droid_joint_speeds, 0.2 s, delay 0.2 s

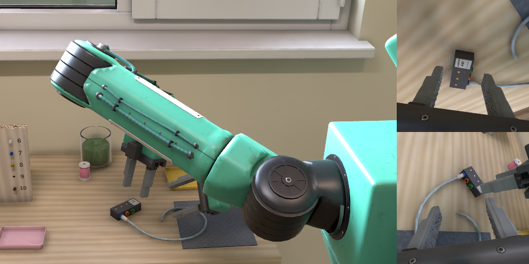R joints 53 -12 -78 92 23 -59 166, 458 364 88, 38 74 -55, 78 6 62, 60. L joints -60 130 34 96 102 -73 -20, 559 448 61, -16 22 -96, -81 -59 0, 53. Torso joints 535. Camera -775 534 901, 88 -15 -46, -14 -99 5

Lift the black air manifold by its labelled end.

[0.00, 0.00, 0.00, 0.00, 0.00, 0.00, 0.00, 0.46, -0.12, 0.05, -0.07, -0.03, -0.05, 0.14, 0.06, 0.58, 0.000]
